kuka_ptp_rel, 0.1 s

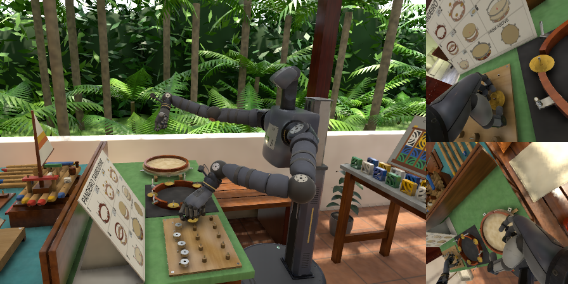R joints 85 38 -44 31 93 -102 60, 663 -340 235, -14 95 -29, 51 -18 -84, 35, tips 15 13 110, 15 81 111, 6 44 74, -10 40 66, -21 39 59. L joints 51 62 -62 112 35 -78 75, 546 336 6, 3 1 -100, -90 -43 -3, 22, tips 17 -21 107, 17 -72 108, 6 -44 68, -10 -40 61, -21 -40 55. Torso joints 609. Base. Camera 652 1300 581, -17 -95 -26, -99 17 4

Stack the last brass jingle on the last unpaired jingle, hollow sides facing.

R: PTP_REL {A1 -0.03, A2 0.05, A3 0.02, A4 0.08, A5 0.02, A6 -0.01, A7 0.03}
R: GRIP(34.8)
L: PTP_REL {A1 0.43, A2 0.12, A3 0.34, A4 0.33, A5 0.53, A6 -0.60, A7 -0.29}
L: GRIP(7.5)
